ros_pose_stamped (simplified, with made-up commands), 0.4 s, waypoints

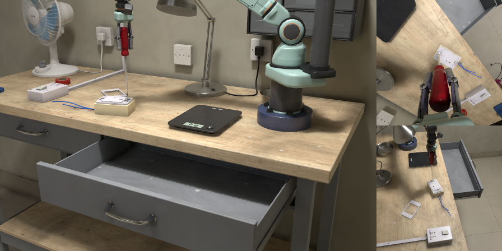R 457 -239 384, 1 -1 -100, 95 30 1, 27. Camera 658 1141 617, -27 -90 -35, -96 29 0
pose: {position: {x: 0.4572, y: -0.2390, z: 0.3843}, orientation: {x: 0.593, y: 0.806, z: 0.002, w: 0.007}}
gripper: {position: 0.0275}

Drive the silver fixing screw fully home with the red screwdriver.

pose: {position: {x: 0.4575, y: -0.2388, z: 0.3848}, orientation: {x: 0.090, y: 0.996, z: -0.005, w: 0.009}}
gripper: {position: 0.0000}
